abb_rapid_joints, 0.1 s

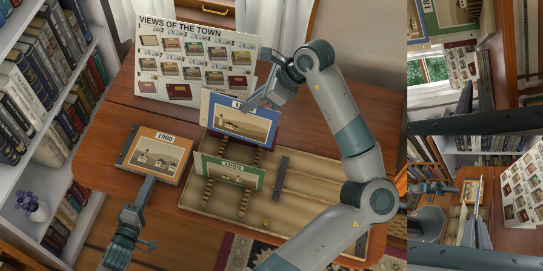R joints 100 76 -67 88 -63 99 -27, 552 -475 336, 24 49 -84, 77 -62 -14, 4. L joints 12 -1 -49 114 -18 -39 -67, 572 -174 49, 80 -60 -6, -4 4 -100, 12. Torso joints 573. Base. Camera -27 -204 1305, 48 -12 -87, -32 -94 -4
T_ROB_R: MoveAbsJ [99.8,76.2,-67.3,87.5,-62.6,98.6,-27.0], vmax, fine, tool0;
T_ROB_R: g_MoveTo 4.3;
T_ROB_L: MoveAbsJ [12.0,-0.5,-49.4,114.0,-18.4,-39.2,-67.3], vmax, fine, tool0;
T_ROB_L: g_MoveTo 12.3;
Set_torso [572.8];
Set_base [0.0,0.0,0.0];

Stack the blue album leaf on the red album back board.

T_ROB_R: MoveAbsJ [97.7,76.3,-67.4,82.2,-55.0,100.0,-23.6], vmax, fine, tool0;
T_ROB_R: g_MoveTo 0.0;
T_ROB_L: MoveAbsJ [12.0,-0.5,-49.4,114.2,-18.3,-39.4,-67.3], vmax, fine, tool0;
T_ROB_L: g_MoveTo 24.3;
Set_base [0.1,0.1,0.0];
